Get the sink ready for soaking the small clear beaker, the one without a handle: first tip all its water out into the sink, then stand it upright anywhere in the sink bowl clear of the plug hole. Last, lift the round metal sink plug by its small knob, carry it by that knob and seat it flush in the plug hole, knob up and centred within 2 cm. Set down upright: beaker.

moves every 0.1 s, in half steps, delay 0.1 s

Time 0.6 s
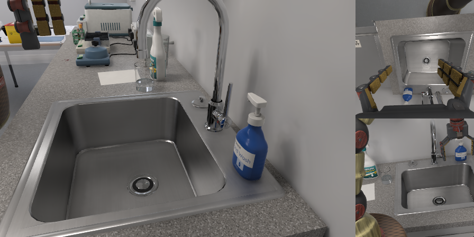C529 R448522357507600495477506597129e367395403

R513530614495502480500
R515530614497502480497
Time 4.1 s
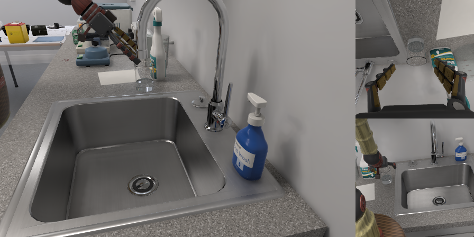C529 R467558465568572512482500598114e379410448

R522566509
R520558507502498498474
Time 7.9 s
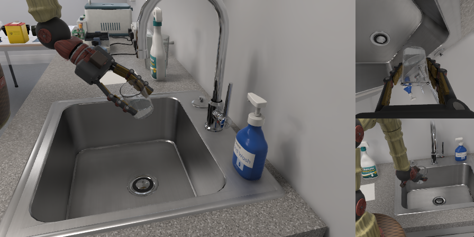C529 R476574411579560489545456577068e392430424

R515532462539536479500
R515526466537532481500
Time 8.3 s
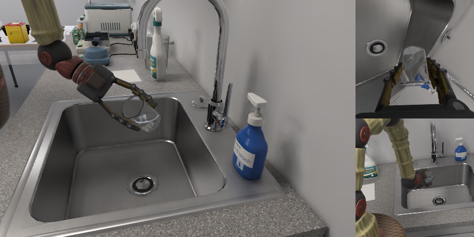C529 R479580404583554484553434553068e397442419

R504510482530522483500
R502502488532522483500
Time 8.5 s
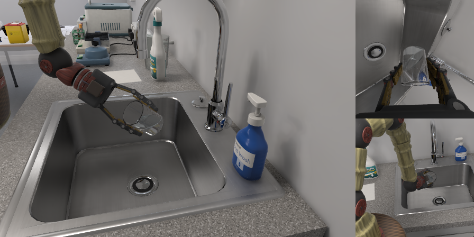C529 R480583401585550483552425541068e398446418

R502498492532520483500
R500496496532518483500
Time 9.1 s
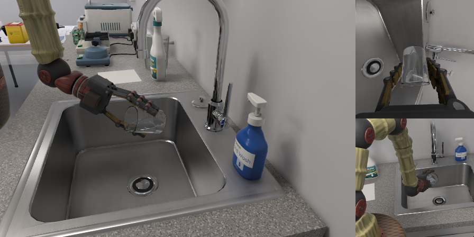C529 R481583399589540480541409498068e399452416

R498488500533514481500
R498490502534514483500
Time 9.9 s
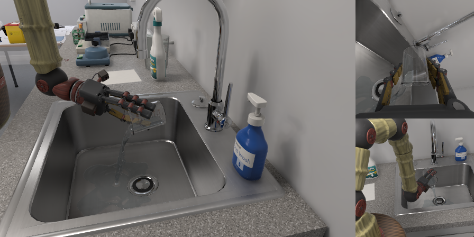C529 R481580398594527479513415449068e399458416

R496490502532508483500
R498490500528506485500
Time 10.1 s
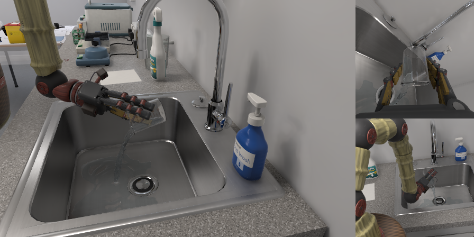C529 R481579399595524479507420441068e400460417

R498492500522506489500
R498494502512504492500
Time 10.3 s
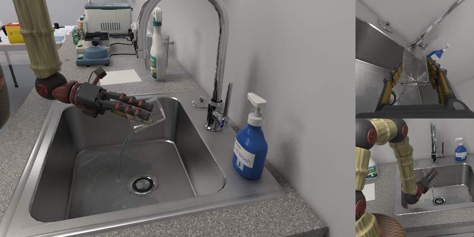C529 R481579399596521479501426433068e400461416

Re524502499
Re524500495
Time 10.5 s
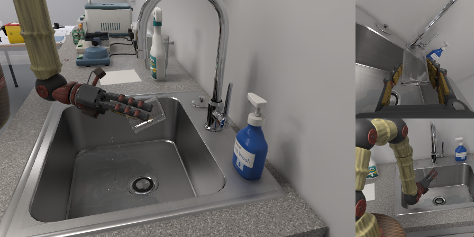C529 R481579399596519479498430429068e400462416

R498496500500500500500
hold
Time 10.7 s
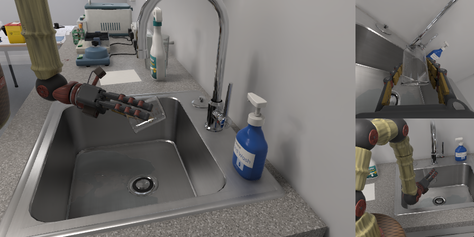C529 R481578399596519479498430429068e402462416

hold
hold
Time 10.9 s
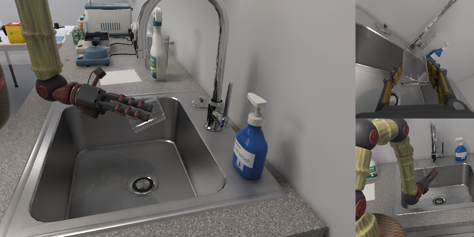C529 R481579398596519479498430429068e402462416

hold
R496494504
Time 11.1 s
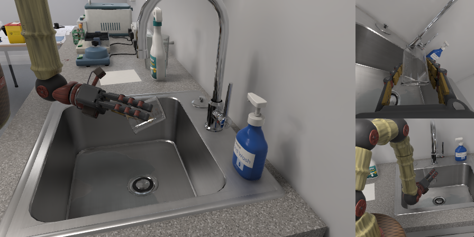C529 R481579398596519479498430429068e402462416

R496494506
hold
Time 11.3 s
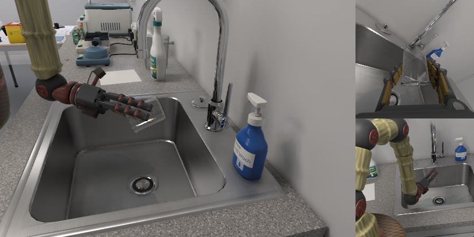C529 R481578399596519479498430429068e402462416

hold
hold
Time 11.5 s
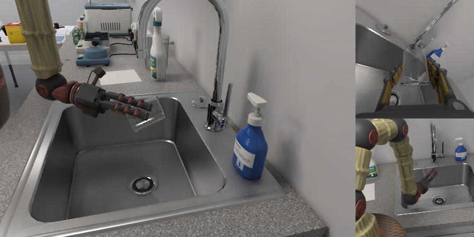C529 R481578399596519479498430429068e402462417

R498500502490496506500
R500502504476494511500
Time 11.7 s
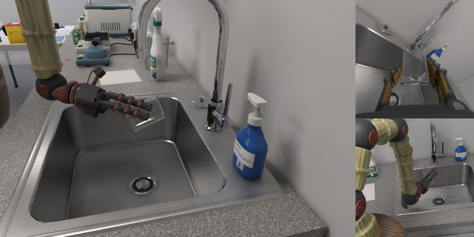C529 R481578399596519479498430429068e402462416

R502504506464490517500
R502506508457488521500
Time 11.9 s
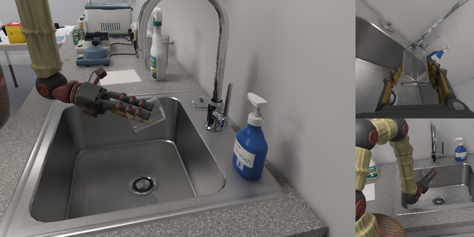C529 R481579399595522479504423437068e402461416

R502506508453484525500
R502508508449482527500
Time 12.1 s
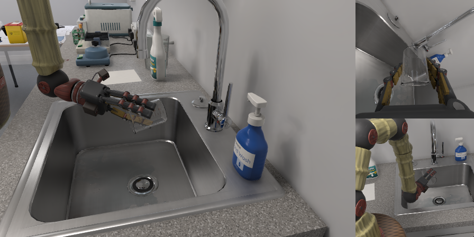C529 R482580400594526480513415450068e402459417

R502506506449480527500
R500508508449480525500
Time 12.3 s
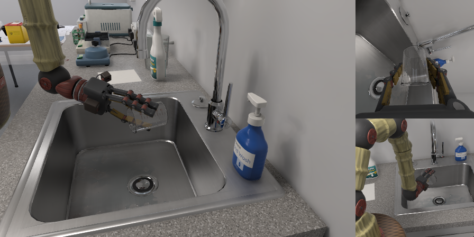C529 R482582401593532481524409467068e402457417

R502508508449478525500
R502510508451476525500
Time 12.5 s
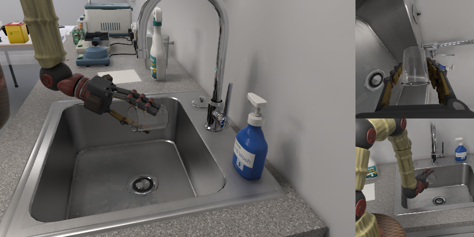C529 R483583401591537481534407485068e402455418

R502506508451474525500
R502506508451472525500
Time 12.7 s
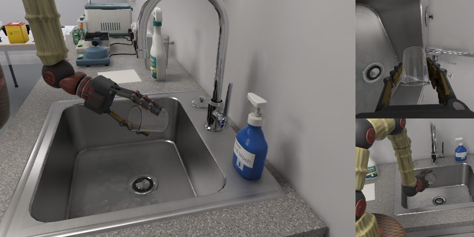C529 R483584402590540482541409500068e402453418

R502506508451472525500
R502508508453470525500
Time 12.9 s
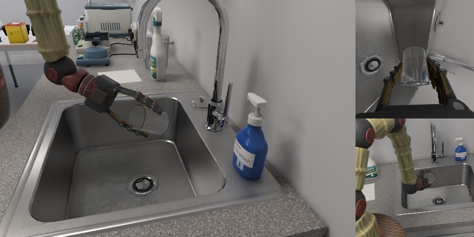C529 R484585403588545483548414520068e402451418

R502508510455470523500
R502508510455468523500
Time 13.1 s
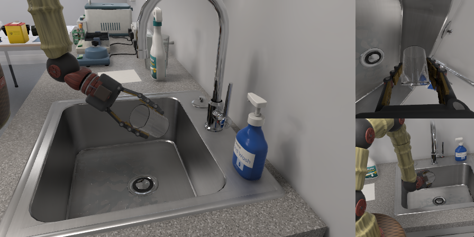C529 R484586403584551484553426543068e402450419

R500508510455466523500
R502510508455466523500
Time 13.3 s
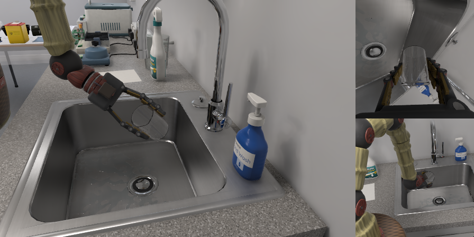C529 R485588404582556485552439559068e402448419

R504514510457464521500
R508522514457462521500
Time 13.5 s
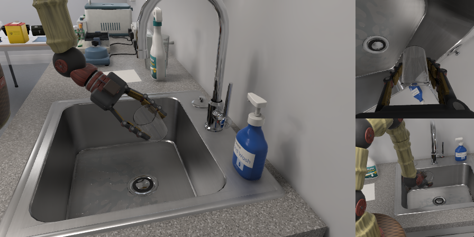C529 R485589405579560486549453574068e402447420

R509528520459460521500
R511534522461460521500
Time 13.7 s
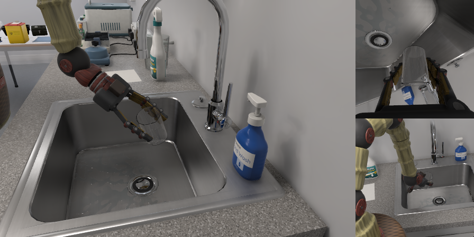C529 R486592407576564487541469586068e403448420

R513544524463458521500
R511554524465460519500
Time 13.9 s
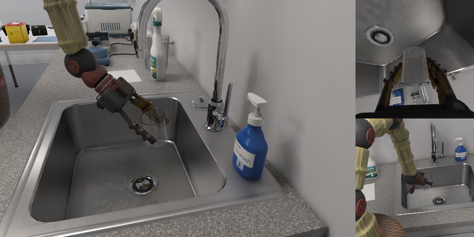C529 R488596409572568489530484594068e405449421

R508564518476472511500
R502570510488486506500
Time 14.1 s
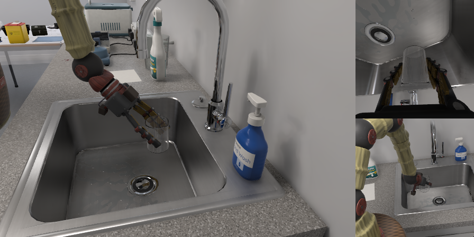C529 R489603411569572491517497598068e407453422

R498560504
R498540502
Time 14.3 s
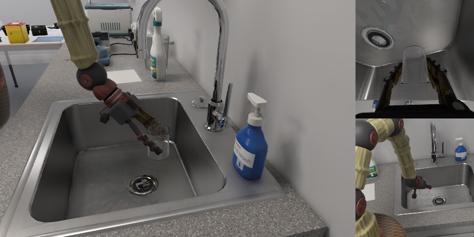C529 R490611412568572491514500599068e409459423

R496524502
R496514502
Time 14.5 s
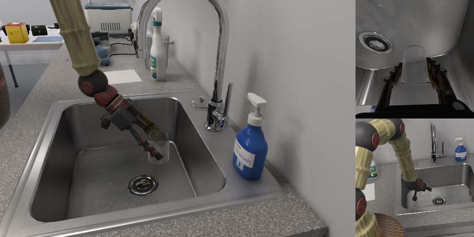C529 R490615412569572491514500599068e410464423

R496510502
R498506500
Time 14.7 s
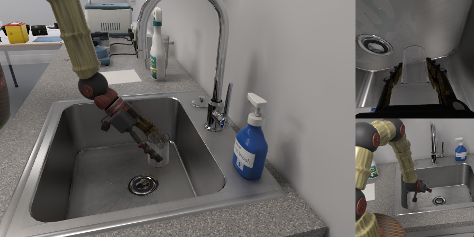C529 R490616412569572491514500599068e410466423

R498504500
hold
